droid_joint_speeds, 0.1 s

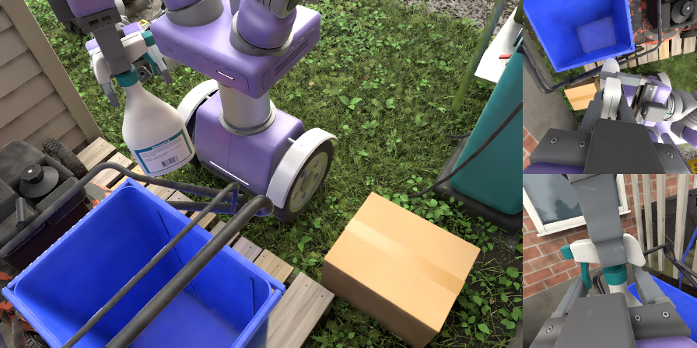R joints -41 39 -11 113 -42 -52 20, 464 236 961, 42 91 0, 91 -42 -6, 75. L joints 2 22 17 67 -26 97 -13, 472 220 1012, 0 0 -100, -43 -90 0, 28. Torso joints 20. Camera 707 697 1362, -43 -41 -80, -61 79 -7

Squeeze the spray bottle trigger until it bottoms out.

[-0.05, 0.00, -0.01, 0.02, 0.13, 0.02, -0.08, 0.60, 0.01, -0.01, 0.00, 0.01, 0.00, 0.00, -0.01, 1.00, 0.000]
